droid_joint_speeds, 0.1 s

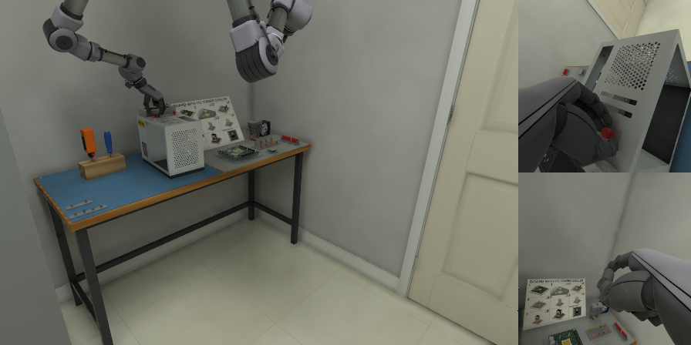R joints -7 21 136 62 -65 -6, 418 -141 1331, 13 60 -79, 75 46 47, 0, tips 33 78 95, 26 110 121, 5 40 64, -11 38 58, -27 36 55. L joints -26 37 101 56 -46 -57, 298 413 1022, 5 17 -99, -65 76 10, 20, tips 15 -29 124, 22 -65 125, 5 -64 126, -11 -40 66, -27 -38 59. Torso joints 802. Base. Camera -707 -829 1353, 78 50 -38, 54 -84 1

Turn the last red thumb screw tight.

[0.01, -0.03, -0.01, -0.01, -0.02, -0.01, 1.00, 0.000, 0.000, 0.000, 0.000, 0.000, 0.000, 0.000, 0.000, 0.000, 0.000, 0.000, 0.000, 0.000, 0.000, 0.000, -0.04, -0.04, 0.01, -0.17, 0.15, 0.35, 0.79, 0.000, 0.000, 0.000, 0.000, 0.000, 0.000, 0.000, 0.000, 0.000, 0.000, 0.000, 0.000, 0.000, 0.000, 0.000, 0.000, 0.000, 0.000, 0.00]
